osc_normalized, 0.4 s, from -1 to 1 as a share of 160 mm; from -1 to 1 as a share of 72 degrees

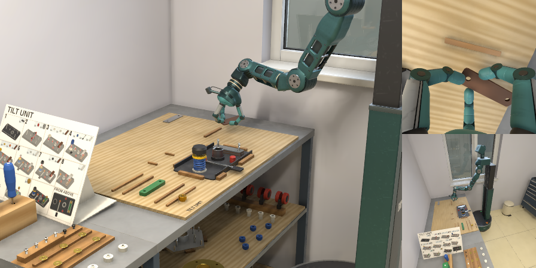R 559 -34 845, 21 0 -98, -27 -96 -6, 31, tips 0 -17 131, 24 14 136, -24 14 136. Base. Camera -613 2077 1629, 49 -81 -33, -85 -52 0

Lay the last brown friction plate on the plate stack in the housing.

[0.072, 0.131, 0.016, -0.067, -0.006, 0.392, 0.78, 0.000, 0.000, 0.000, 0.000, 0.000, 0.000, 0.000, 0.000, 0.000, 0.000, 0.000, 0.000]
